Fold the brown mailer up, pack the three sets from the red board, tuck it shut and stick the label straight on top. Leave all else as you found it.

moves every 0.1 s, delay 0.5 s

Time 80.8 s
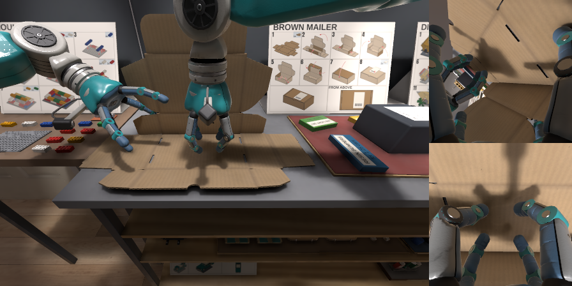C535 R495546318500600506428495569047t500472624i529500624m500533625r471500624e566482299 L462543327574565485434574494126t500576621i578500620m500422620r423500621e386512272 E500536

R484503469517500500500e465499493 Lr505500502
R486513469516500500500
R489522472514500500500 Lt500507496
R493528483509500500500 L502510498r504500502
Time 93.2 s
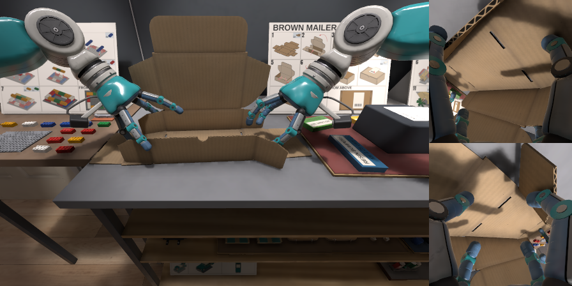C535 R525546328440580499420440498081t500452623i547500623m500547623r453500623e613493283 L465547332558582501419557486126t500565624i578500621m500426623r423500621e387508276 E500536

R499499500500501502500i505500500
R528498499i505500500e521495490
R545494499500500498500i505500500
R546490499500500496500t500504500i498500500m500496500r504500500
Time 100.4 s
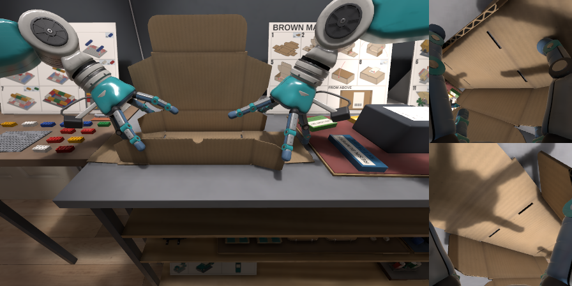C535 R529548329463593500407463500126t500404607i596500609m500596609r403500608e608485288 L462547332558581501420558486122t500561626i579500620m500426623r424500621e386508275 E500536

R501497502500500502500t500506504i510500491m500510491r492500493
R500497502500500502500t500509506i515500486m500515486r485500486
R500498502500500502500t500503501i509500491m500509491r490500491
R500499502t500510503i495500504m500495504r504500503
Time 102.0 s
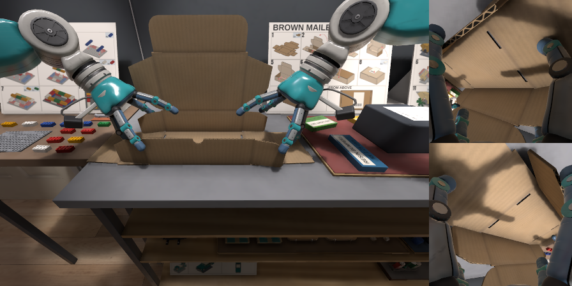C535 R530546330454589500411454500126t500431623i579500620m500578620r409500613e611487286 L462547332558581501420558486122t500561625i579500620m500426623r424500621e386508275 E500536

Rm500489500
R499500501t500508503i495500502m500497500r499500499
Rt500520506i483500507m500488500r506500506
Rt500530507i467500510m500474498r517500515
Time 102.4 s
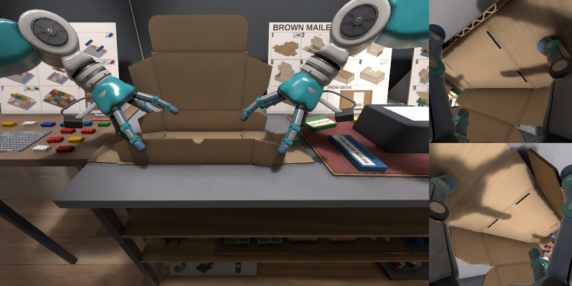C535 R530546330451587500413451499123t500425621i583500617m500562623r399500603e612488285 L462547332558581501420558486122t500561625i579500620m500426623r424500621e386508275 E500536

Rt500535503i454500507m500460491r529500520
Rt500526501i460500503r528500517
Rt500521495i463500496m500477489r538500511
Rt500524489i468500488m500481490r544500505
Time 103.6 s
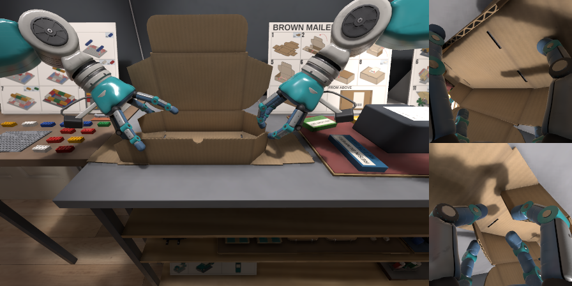C535 R530546330450587500413450499058t500461623i538500623m500533623r455500624e612488285 L462547332558581501420558486122t500561625i579500620m500426623r424500622e386508275 E500536

R498500501500500501500i494500501r498500502
R492500501500500505500r498500502
R484500501500500510500i497500500r498500502
R478501501499500514500
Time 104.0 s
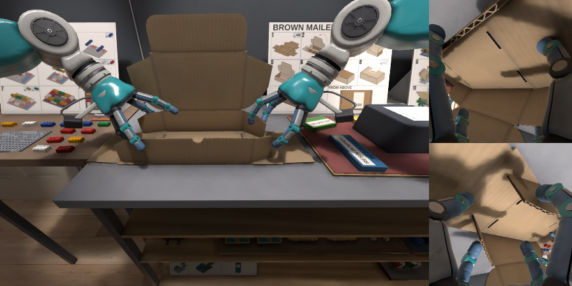C535 R530546330450587500413450499081t500452623i555500622m500547623r457500620e612488285 L462547332558581501420558486122t500560626i579500620m500426623r424500622e386508275 E500536

R474501501500500515500i497500500r500500501
R471501501500500511500r500500501
R468500501500500507500e484509506
R466499501500500504500r500500501e481505509
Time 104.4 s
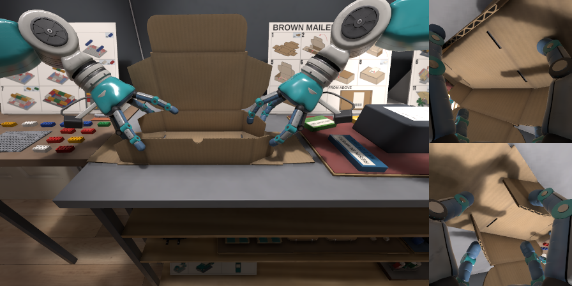C535 R528546330446584500416446499081t500452623i549500623m500547623r454500622e612491284 L462547332558581501420558486122t500561625i579500620m500426623r424500622e386508275 E500536

R471499500500500503500i501500500e483504508
R498500500i503500500r499500501
R528498501i504500500
R544494500500500498500i505500500r498500500
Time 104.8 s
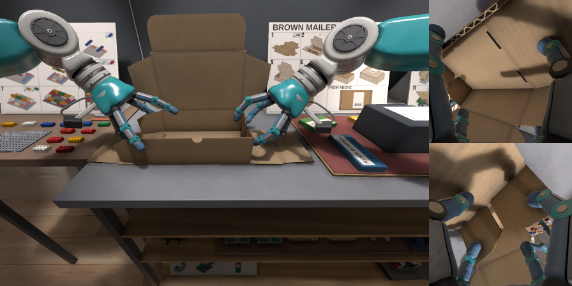C535 R517546330432573500427432500081t500452623i546500623m500547623r453500623e608497285 L462547332558581501420558486121t500560626i579500620m500426623r424500621e386508275 E500536

R545490500500501496500t500504500i496500500m500496500r503500500
R539488502499505493500t500512500i488500500m500488500r511500499
R533487503498510491500t500512500m500488500e520475493 L499515498
R524489503497514491500t500512500i488500500m500488500r512500499
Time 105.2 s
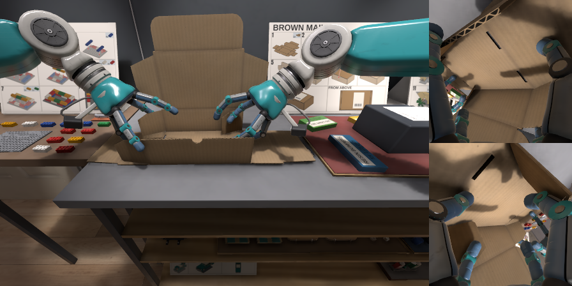C535 R512546330429571500429429500081t500452623i544500623m500547623r454500624e608498284 L462548332558581501420558487121t500560626i580500619m500426623r424500621e386508275 E500536

R518494503497516492500t500511500i489500500m500488500r512500500
R513497503497516493500t500506499i490500498m500490498r510500498
R511498504497517493500t500502500i497500500m500497500r502500500
R510498504497517493500t500504499i495500499m500495499r505500499
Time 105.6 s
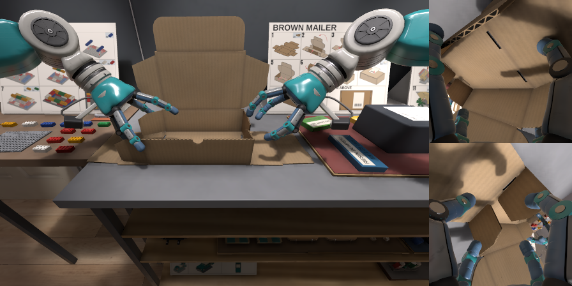C535 R530542330435576503424435504067t500460623i540500623m500541623r459500623e619490279 L462548332558581501419558486122t500561625i580500619m500426623r424500621e386508275 E500536

R510499503497517493500t500513496i483500494m500483494r517500494
R510499503497517493500t500502500i497500500m500497500r502500500
R511500504497517493500t500507498i489500496m500489496r511500497
R513502504497517494500t500494502i509500503m500509503r492500503
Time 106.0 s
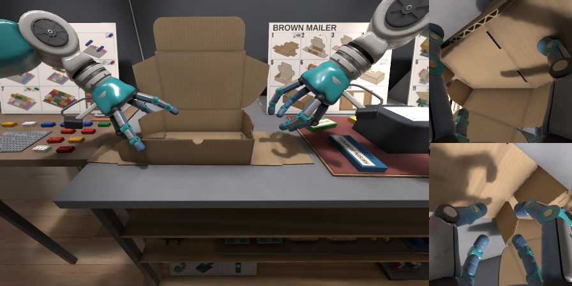C535 R538540332446583514421444525043t500471623i527500622m500528622r472500622e622484278 L462548332558581501419558487122t500561625i580500620m500426623r424500621e386508275 E500536

R515506503497517494500t500495502
R521518502498513495500m500509503
R525526502498508496500
R518520501499504498500
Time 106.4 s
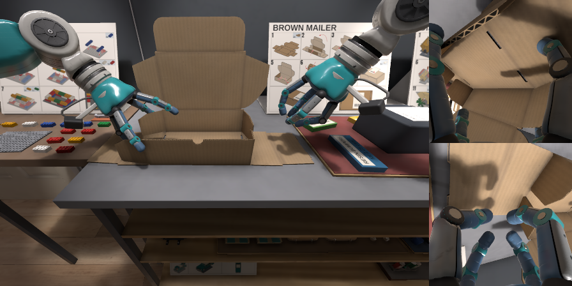C535 R543540333460589522425454547028t500478621i519500621m500519621r479500620e622480279 L462548332558581501419558487122t500561625i580500620m500426623r424500621e386508275 E500536

hold
hold
hold
R497500501e498497503 L498512498
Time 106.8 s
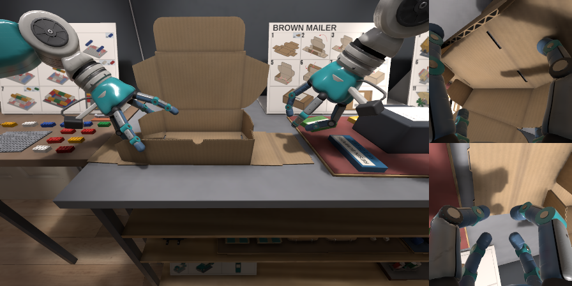C535 R552545334472592526433462564039t500474623i526500623m500526623r474500623e624482277 L462548332558581501420558487122t500561625i580500620m500426623r424500621e386508275 E500536

R494501501 L497510498
R492502500500501500500 L494509498
R493502499 L492509498
R493502498 L490509499
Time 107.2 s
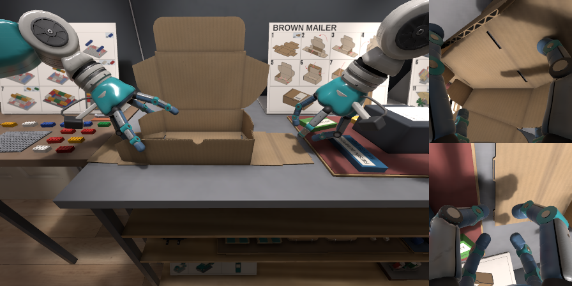C535 R555549334473593527434462565040t500473623i527500623m500527623r473500623e624482276 L462548332558581501420558487122t500561625i580500620m500426623r424500621e386508275 E500536

R494501499 L490510499
R496500500 L493513499
R498500500 L496516499
hold
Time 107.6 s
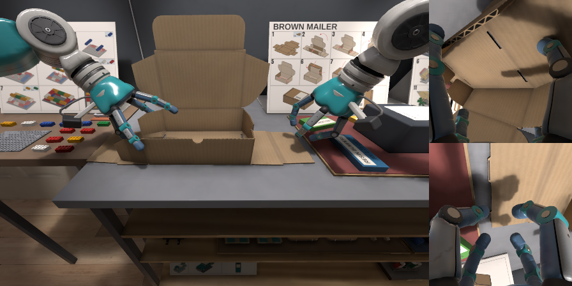C535 R552549334474593527435462566040t500473623i527500623m500527623r473500623e623482278 L461547332559581501420559487121t500560626i579500620m500426623r424500621e385508274 E500536

L497516499
hold
hold
L498514499
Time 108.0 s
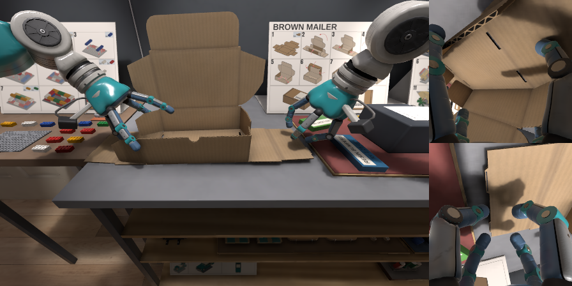C535 R550550334474593527435462566040t500473623i527500623m500527623r473500623e622483279 L460547332560580501421559486119t500558626i579500620m500426623r424500622e384508274 E500536

L499513499
L499512499
hold
hold
R491499500
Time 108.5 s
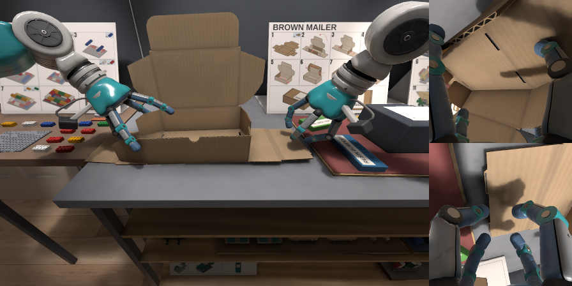C535 R550550334474593527435462566040t500473623i527500623m500527623r473500623e622483279 L460548332559581501420558486119t500558626i579500620m500426623r424500622e384508274 E500536

R483500500
R486503500
R494507500
R499509500 L498514499
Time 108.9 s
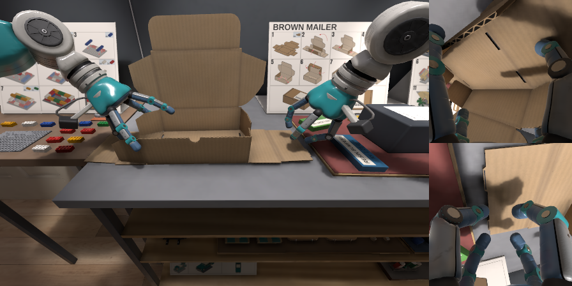C535 R550550334474593527435462566040t500473623i527500623m500527623r473500623e622483279 L460547332559581501420558486119t500558626i579500620m500426623r424500622e384508274 E500536

R500508501
R505504501
R510500501
R513498500
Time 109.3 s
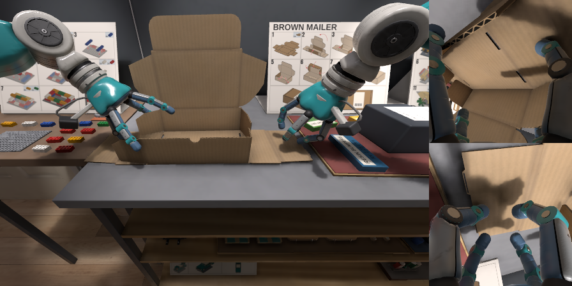C535 R546551333474593527435462566040t500473623i527500623m500527623r473500623e619485281 L460547332559581501420558486120t500559626i579500620m500426623r424500622e385508274 E500536

R511498500
R506498501
R502499501
hold
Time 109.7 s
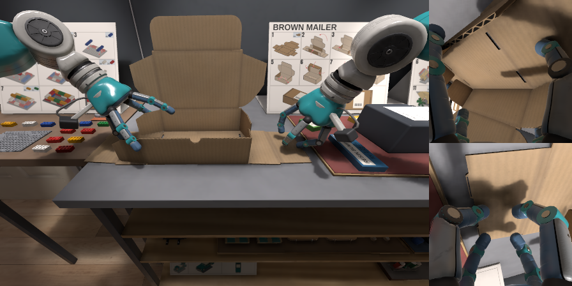C535 R548554333474593527435462566039t500474623i527500623m500527623r473500623e620486280 L460547332559581501420558486120t500559626i579500620m500426623r424500622e385508274 E500536

hold
R500503503
R500506504
hold
